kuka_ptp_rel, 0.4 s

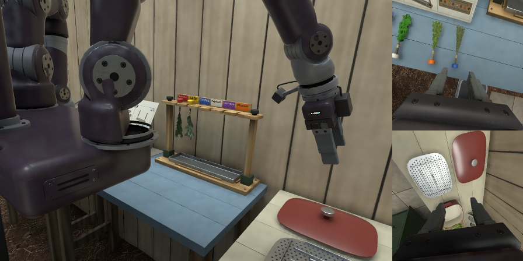R joints 45 3 36 103 -1 12 49, 363 -490 1120, 31 -31 -90, 95 0 32, 60. L joints 44 10 60 120 -30 -33 168, 279 315 956, 41 3 -91, 6 -100 0, 48. Torso joints 831. Base. Camera -201 -537 1277, 79 56 -26, 59 -81 5

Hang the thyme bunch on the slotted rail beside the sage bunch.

R: PTP_REL {A1 0.11, A2 0.05, A3 -0.01, A4 -0.04, A5 0.30, A6 0.01, A7 -0.37}
L: PTP_REL {A1 1.79, A2 0.45, A3 1.38, A4 -0.33, A5 -0.16, A6 -1.15, A7 -1.92}
